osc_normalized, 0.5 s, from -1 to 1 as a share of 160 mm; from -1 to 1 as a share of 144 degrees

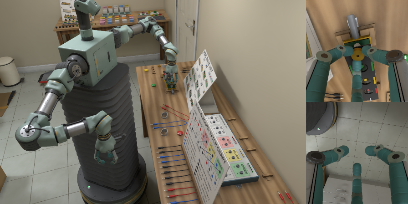R 303 -383 107, -2 -2 -100, 29 -96 1, 35, tips 0 -25 147, 22 13 147, -22 13 147. L 348 446 71, 0 0 -100, -68 -73 0, 19, tips 0 19 146, 14 -8 146, -16 -9 146. Base. Camera 838 -1031 1016, -33 74 -58, 93 37 -4

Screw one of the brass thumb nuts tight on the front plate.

[0.001, 0.002, 0.001, 0.000, 0.000, 0.000, 0.51, 0.000, 0.000, 0.000, 0.000, 0.000, 0.000, 0.000, 0.000, 0.000, -0.003, -0.001, -0.003, 0.001, 0.000, -0.222, 0.94, 0.000, -0.022, -0.010, -0.025, 0.025, -0.019, 0.029, 0.007, -0.021, 0.000, 0.000, 0.000]
